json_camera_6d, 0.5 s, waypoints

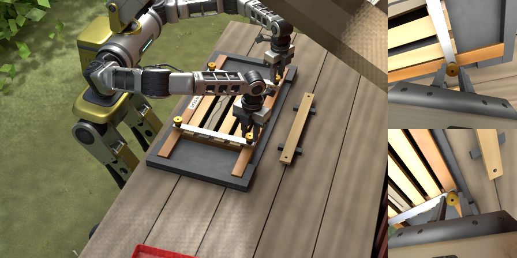R 180 21 1787, 1 75 66, 82 37 -43, 29. L 302 -189 2025, 1 75 66, 76 -44 49, 29. Base. Camera 2130, -1 -75 -66
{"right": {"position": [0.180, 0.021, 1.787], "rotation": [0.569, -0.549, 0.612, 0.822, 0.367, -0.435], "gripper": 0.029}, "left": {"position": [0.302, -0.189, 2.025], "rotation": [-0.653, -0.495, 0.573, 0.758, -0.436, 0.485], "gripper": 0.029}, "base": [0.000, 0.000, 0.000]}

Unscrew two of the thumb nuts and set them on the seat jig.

{"right": {"position": [0.179, 0.022, 1.787], "rotation": [-0.125, -0.656, 0.745, 0.992, -0.093, 0.084], "gripper": 0.000}, "left": {"position": [0.301, -0.190, 2.025], "rotation": [-0.947, -0.204, 0.249, 0.321, -0.627, 0.710], "gripper": 0.000}, "base": [0.000, 0.000, 0.000]}
